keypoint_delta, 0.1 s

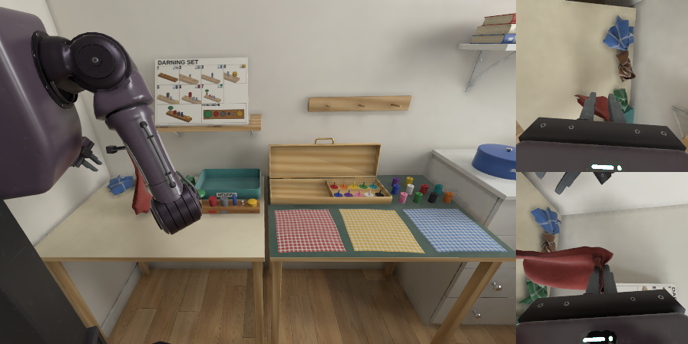R -498 332 893, -52 17 84, -11 -99 13, 5. L -664 423 852, 11 87 49, 19 -50 84, 22. Base. Camera 1482, -1 48 88, 100 2 0

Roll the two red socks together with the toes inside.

R505499499477479489480489486 B500500500
